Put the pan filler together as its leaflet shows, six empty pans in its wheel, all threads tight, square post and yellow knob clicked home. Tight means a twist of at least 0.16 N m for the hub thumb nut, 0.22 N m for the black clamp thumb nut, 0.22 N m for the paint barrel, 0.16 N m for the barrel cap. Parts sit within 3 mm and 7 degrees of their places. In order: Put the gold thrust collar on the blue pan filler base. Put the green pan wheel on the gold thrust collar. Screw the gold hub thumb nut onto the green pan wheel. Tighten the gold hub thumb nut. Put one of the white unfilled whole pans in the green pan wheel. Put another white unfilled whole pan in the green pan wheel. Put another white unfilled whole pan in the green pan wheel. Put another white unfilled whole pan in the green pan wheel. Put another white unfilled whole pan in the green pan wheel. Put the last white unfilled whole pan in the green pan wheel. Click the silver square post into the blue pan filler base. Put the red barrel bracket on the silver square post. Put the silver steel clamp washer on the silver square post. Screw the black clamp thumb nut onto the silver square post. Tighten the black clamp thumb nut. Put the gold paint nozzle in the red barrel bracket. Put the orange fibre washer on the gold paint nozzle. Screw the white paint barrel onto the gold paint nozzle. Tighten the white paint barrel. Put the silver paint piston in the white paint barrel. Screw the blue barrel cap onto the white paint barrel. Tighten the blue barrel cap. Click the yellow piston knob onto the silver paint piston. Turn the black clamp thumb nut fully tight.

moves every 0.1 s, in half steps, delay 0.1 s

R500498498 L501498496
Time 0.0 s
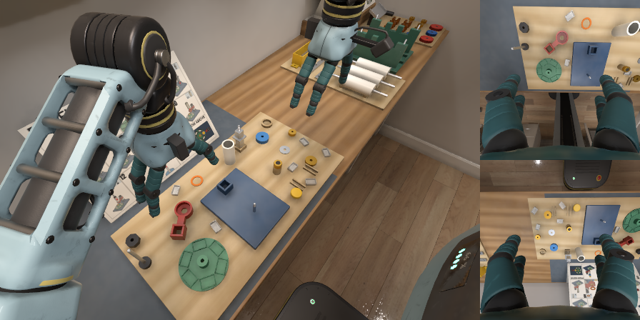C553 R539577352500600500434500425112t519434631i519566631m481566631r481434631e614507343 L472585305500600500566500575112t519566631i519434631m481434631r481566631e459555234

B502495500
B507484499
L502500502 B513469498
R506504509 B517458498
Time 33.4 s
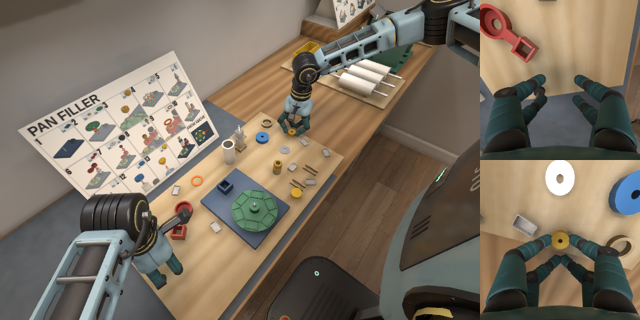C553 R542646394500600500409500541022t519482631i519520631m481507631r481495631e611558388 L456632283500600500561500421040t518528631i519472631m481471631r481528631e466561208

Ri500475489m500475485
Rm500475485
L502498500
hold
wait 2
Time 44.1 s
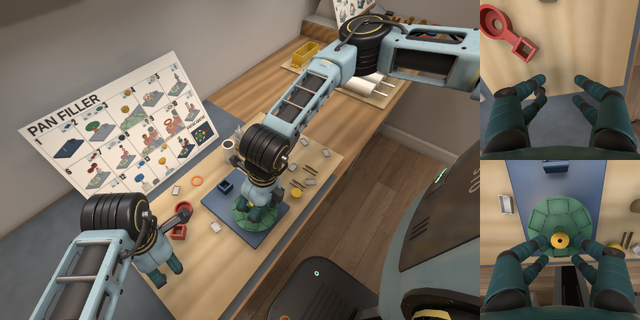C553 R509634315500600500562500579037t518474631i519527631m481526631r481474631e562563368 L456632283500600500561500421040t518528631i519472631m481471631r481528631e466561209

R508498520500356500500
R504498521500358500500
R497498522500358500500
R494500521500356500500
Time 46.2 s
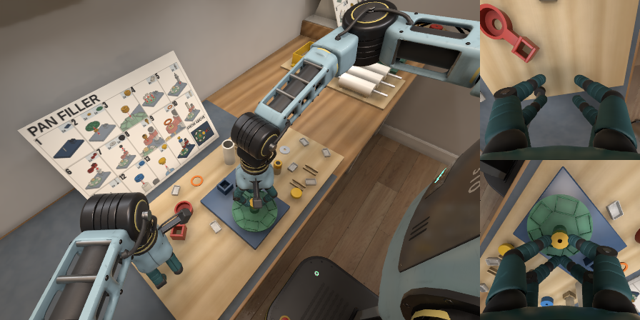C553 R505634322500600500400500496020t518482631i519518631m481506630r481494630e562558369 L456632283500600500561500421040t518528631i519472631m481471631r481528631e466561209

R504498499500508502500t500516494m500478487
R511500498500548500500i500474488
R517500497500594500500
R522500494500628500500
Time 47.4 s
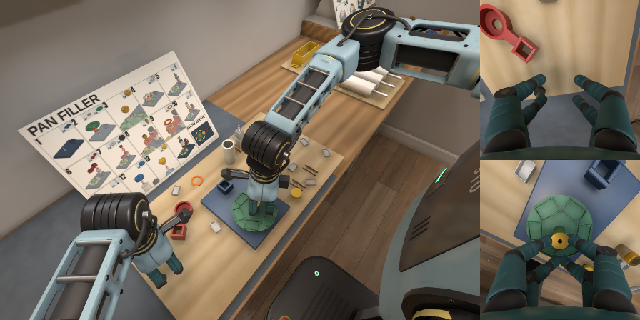C553 R510634317500600500514500599019t518482630i519518631m481505630r481495630e563561369 L456632283500600500561500421040t518528631i519472631m481471631r481528631e466561209

R489500483500644500500
R486500487500644500500
R484500490500644500500
R482500496500644502500
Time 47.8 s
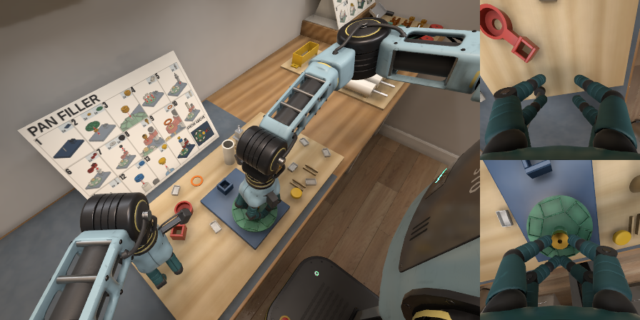C553 R507634314501600500590499543019t518482630i519518631m481505630r481495630e561564367 L456632283500600500561500421040t518528631i519472631m481471631r481528631e466561209

R482500500500644502500
R483500505500644500500
R482500508500644500500
R485500513500644500500
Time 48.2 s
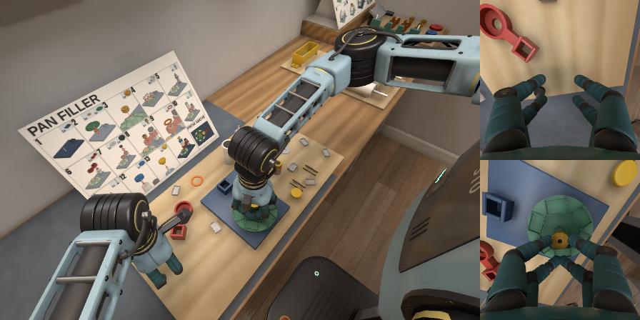C553 R503634314500600500591500459019t518482630i519518631m481505630r481495630e560568365 L456632283500600500561500421040t518528631i519472631m481471631r481528631e466561209

R488500516500644500500
R494500519500644500500
R497500522500644500500
R502500521502644500500i499473487
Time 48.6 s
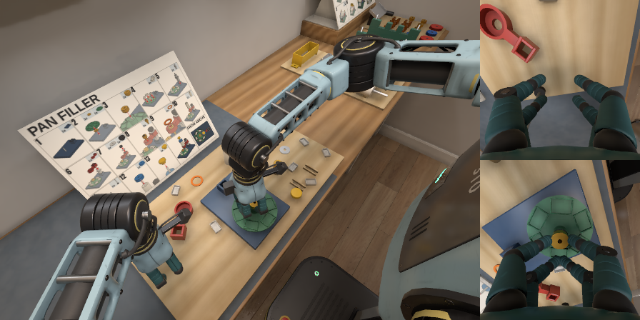C553 R501634317500600500527499404019t518482630i519518631m481505630r481495630e560571364 L456632283500600500561500421040t518528631i519472631m481471631r481528631e466561209

R506500520502636500500
R507500514500596500500
R505500507500550500500
hold
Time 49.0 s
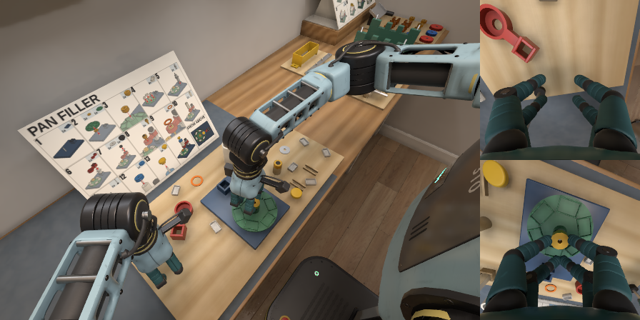C553 R501634320500600500457500410019t518482630i519518631m481505630r481495630e563574365 L456632283500600500561500421040t518528631i519472631m481471631r481528631e466561209

hold
hold
Rt501512496i499479491m500483491r500517491
R504498501t500504499i500493498m500494498r500506498
Rt500499500i500501500m500501500r500499500
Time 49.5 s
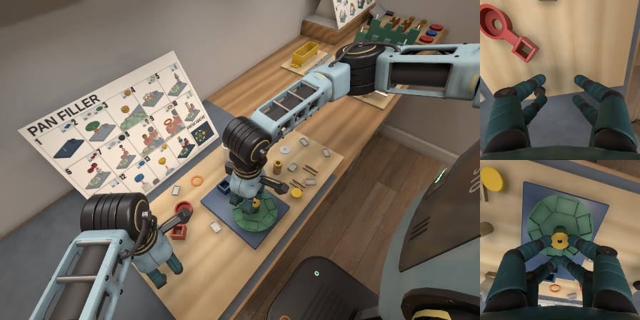C553 R501634320500600500454500411019t518482630i519518631m481505630r481495630e563574365 L456632283500600500561500421040t518528631i519472631m481471631r481528631e466561209

R502498498500492502500t500497500i500503500m500503500r500497500
R502498492500452502500t500495500i500504500m500505500r500495500
R499496485500406502500t500488500i500510499m500518500r500482500
R500496482500372500500t500492500i500507499
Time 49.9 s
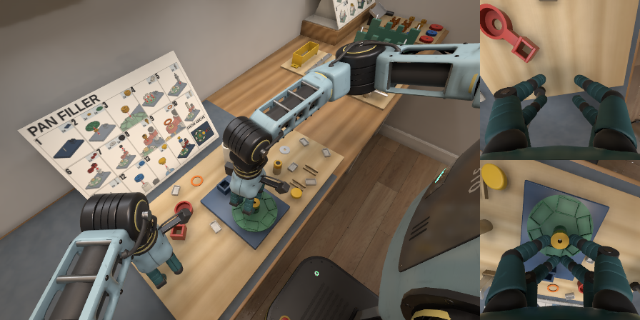C553 R501634320500600500461500408026t518479631i519521631m481508630r481492631e563574365 L456632283500600500561500421040t518528631i519472631m481471631r481528631e466561209

R503498478500360500500t500498500i500503500m500513500r500486500
R508498481500356500500m500507500
R514498481500356500500
R517498485500356500500
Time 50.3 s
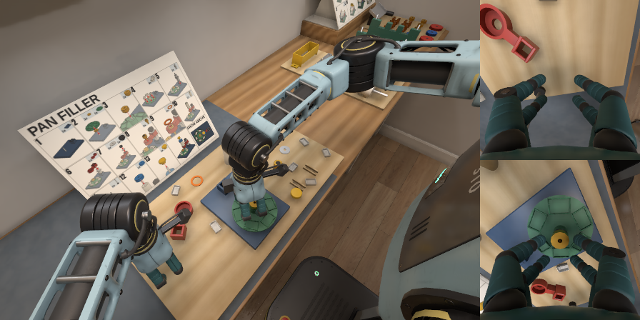C553 R501634316500600500539500408038t518472631i519527631m481525631r481475631e560571364 L456632283500600500561500421040t518528631i519472631m481471631r481528631e466561209

R521498488500356500500
R522500490500356500500
R524500495500356502500
R524500501500356502500
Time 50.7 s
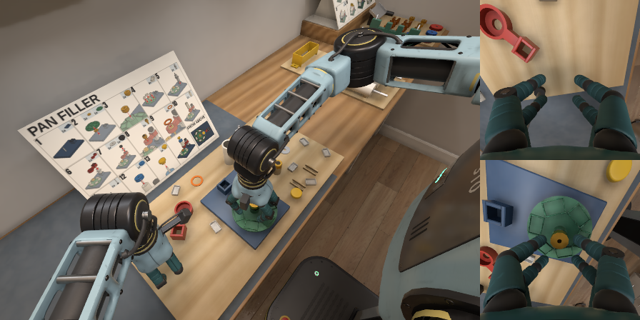C553 R504634314500600500596500471037t518473631i519526631m481526631r481473631e560567365 L456632283500600500561500421040t518528631i519472631m481471631r481528631e466561209

R523498507500356500500
R520498510500358500500
R520500512500356500500
R515498515500356500500
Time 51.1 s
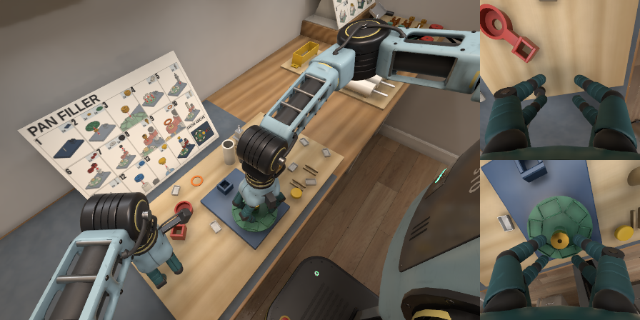C553 R508634314500600500584500555037t518473631i519526631m481527631r481473631e561564367 L456632283500600500561500421040t518528631i519472631m481471631r481528631e466561209

R512498519500356500500
R508498522500356500500
R504500521500356500500
R497500522500356500500
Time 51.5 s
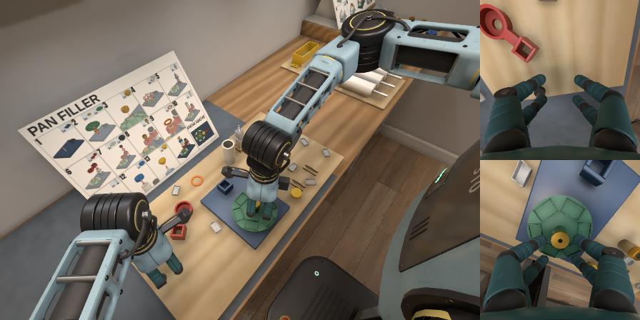C553 R510634317500600500512500599037t518473631i519526631m481526631r481473631e563561369 L456632283500600500561500421040t518528631i519472631m481471631r481528631e466561209

R494500521500356500500
R490498518500358500500
R487498514500356500500t500504500i500495500m500496500r500505500
R484498509500356500500
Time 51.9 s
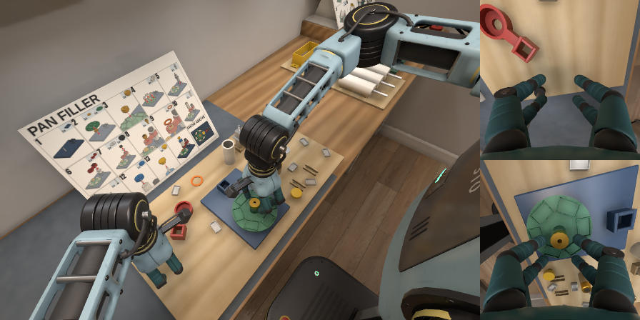C553 R508634321500600500432500573037t518473631i519526631m481527631r481473631e564559370 L456632283500600500561500421040t518528631i519472631m481471631r481528631e466561209

R484500507500364500500t500504500i500495500m500496500r500505500
R489500504500404500500t500504500i500495500m500496500r500505500
Rt500504500i500495500m500496500r500505500
R500500500t500504500i500499500m500496500r500505500
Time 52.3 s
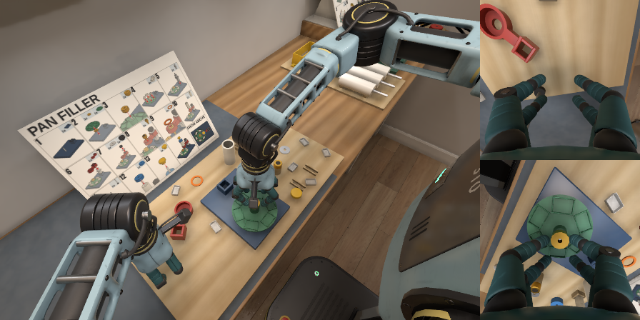C553 R505634322500600500400500502027t518478631i519521631m481522631r481479631e562558369 L456632283500600500561500421040t518528631i519472631m481471631r481528631e466561209

Rt500499500m500496500r500505500
R504500499500500502500m500496500r500505500
Rm500496500r500505500
Rm500496500r500505500
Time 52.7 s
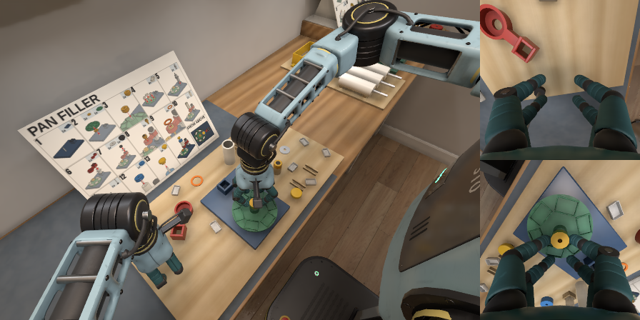C553 R505634322500600500400500496026t518479631i519521631m481517631r481485631e562558369 L456632283500600500561500421040t518528631i519472631m481471631r481528631e466561209

Ri500500499m500496500r500505500
Rm500496500r500505500
Rm500496500r500505500
Rm500496500r500505500
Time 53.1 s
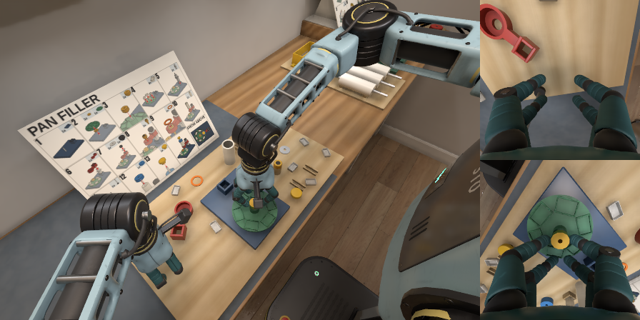C553 R505634322500600500400500496027t518478631i519522631m481513631r481491631e562558369 L456632283500600500561500421040t518528631i519472631m481471631r481528631e466561209

Ri500501500m500496500r500504500
Rm500496500
Rm500496500
R504500501500510500500m500495500
R510500500500552500500t500503499i500494499m500494498r500507497
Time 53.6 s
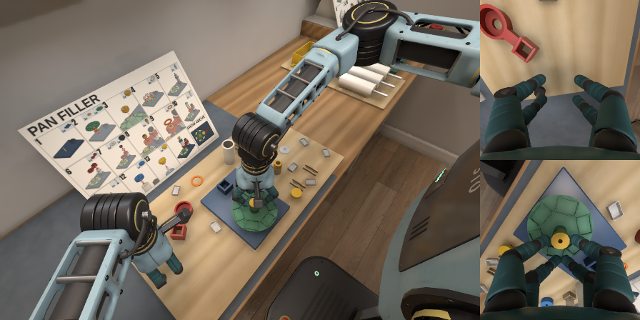C553 R505634322500600500400500496028t518478631i519522631m481509631r481494631e562558369 L456632283500600500561500421040t518528631i519472631m481471631r481528631e466561209

R517502497500598500500t500510497i500484495m500485492r500516491
R520502492500630500500t500504501i500496501m500497500r500502500e504502503
R520500490500642500500t500499501i500498500m500496499r500504499
R519500486500644500500t500506498i500489496m500486493r500514493
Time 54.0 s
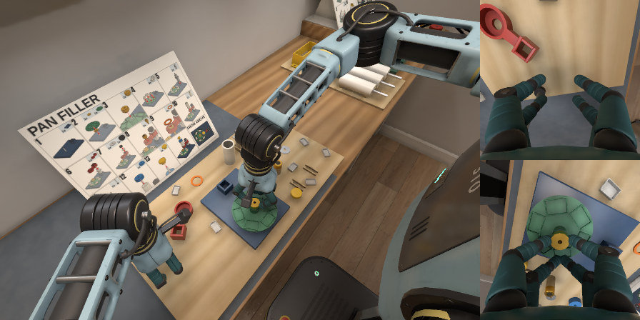C553 R507634322500600500409500541021t518481630i519519630m481507631r481495631e563559370 L456632283500600500561500421040t518528631i519472631m481471631r481528631e466561209

R516500483500644500500t500513494i500479490m500477486r500523486
R512500482500644500500t501515493i500476489m500474484r500526483
R508498479500644500500t501515494i500476490r500526484
R503498478500644500500
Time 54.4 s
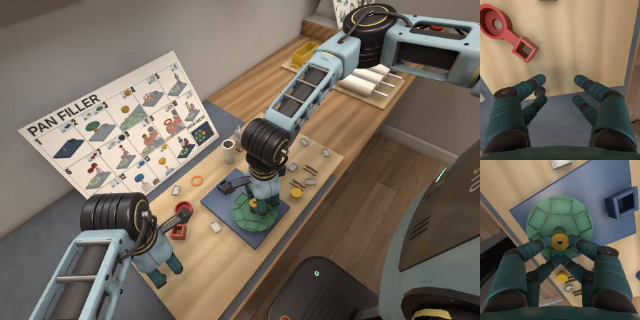C553 R509635319500600500473500596020t518482630i519518630m481506631r481496631e563560370 L456632283500600500561500421040t518528631i519472631m481471631r481528631e466561209

R498498479500644500500
R494498480500644500500i500476489
R489498483500644500500
R486498487500644502500
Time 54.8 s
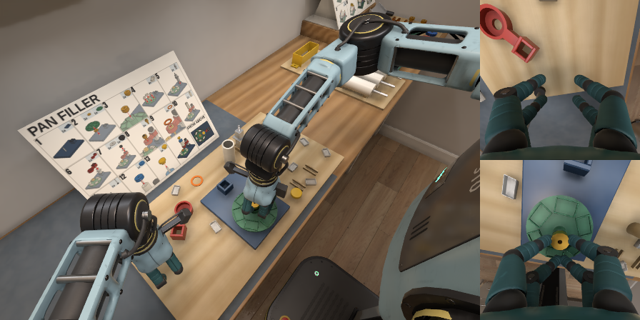C553 R509635315500600500556500583019t519482630i519518630m481506631r481496631e562563368 L456632283500600500561500421040t518528631i519472631m481471631r481528631e466561209

R484498490500644502500
R483498494500644502500
R482498500500644500500
R483498505500644500500
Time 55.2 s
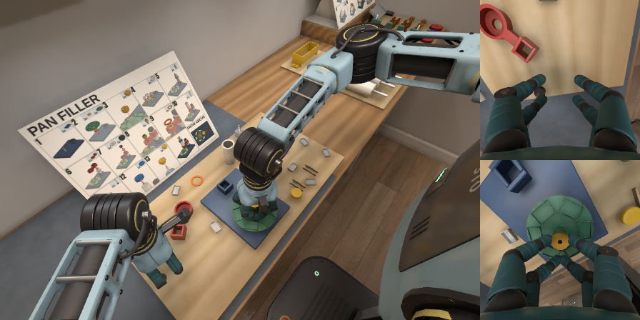C553 R506635314500600500599500510019t519482630i519518630m481506631r481496631e561567366 L456632283500600500561500421040t518528631i519472631m481471631r481528631e466561209

R484498509500644500500
R485498513502644500500
R488498516500644500500
R492498519502644500500
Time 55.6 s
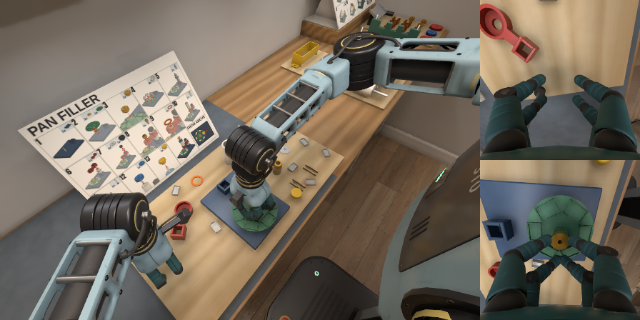C553 R502635315500600500572499430019t519482630i519518630m481506631r481496631e560570364 L456632283500600500561500421040t518528631i519472631m481471631r481528631e466561209

R498498520500644500500e507512504
R502498521500644500500
R504498519500632500500
R505498513500590500500
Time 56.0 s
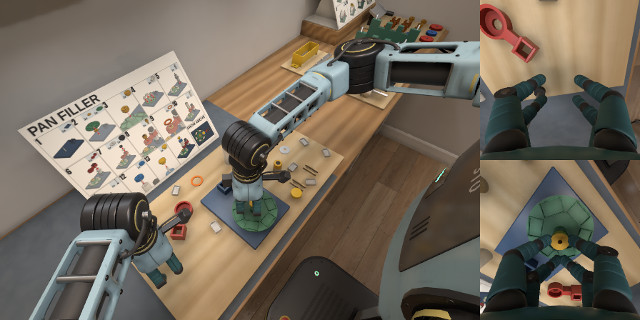C553 R501635318500600500493500400019t519482630i519518630m481506631r481496631e562572365 L456632283500600500561500421040t518528631i519472631m481471631r481528631e466561209

R505498507500546500500
Rt499515494i501476489
Ri501476489
Ri501476489
